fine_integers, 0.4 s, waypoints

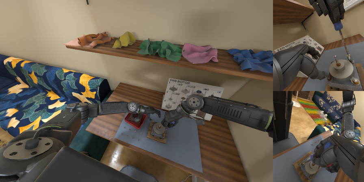R 399 -75 246, -8 -10 -99, -37 93 -7, 17, tips 13 23 104, 20 50 105, 4 56 105, -9 36 47, -18 35 43. L 477 6 152, -2 -52 -85, -52 73 -43, 49, tips 13 -8 104, 20 -70 106, 5 -70 105, -8 -34 55, -18 -33 50. Base. Camera 131 27 754, 66 23 -71, 33 -94 0
39923,-7540,24649,5742,-29898,1306,1718,1291,2320,10418,2010,5020,10515,432,5574,10524,-861,3599,4707,-1814,3462,4298,47722,631,15213,7763,-27711,7679,4890,1262,-846,10449,1968,-6987,10560,538,-7006,10536,-807,-3388,5547,-1801,-3261,4998,0,0,0

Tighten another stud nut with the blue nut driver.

39950,-7568,23991,5730,-29908,1318,293,1466,4479,9592,1900,4505,10334,474,4111,9919,-849,3568,4706,-1781,3463,4303,47675,697,15198,7840,-27660,7623,4956,1265,-854,10450,1969,-7003,10561,539,-7022,10538,-810,-3383,5521,-1787,-3262,5007,24,8,-5
